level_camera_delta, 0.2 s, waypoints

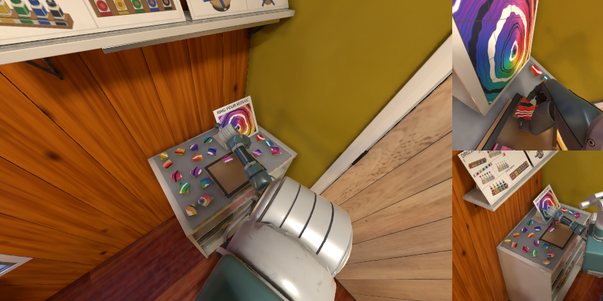R 81 650 572, 2 100 0, 75 -1 66, 25, tips 15 19 124, 15 73 126, 6 45 63, -10 43 56, -22 42 51. Base. Head -53 49. Camera 1556, 0 76 65, 100 0 0

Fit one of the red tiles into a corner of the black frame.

R500506499500500500485t501510498i501490498m500500500r500500500l500500500 B500500500 E500499
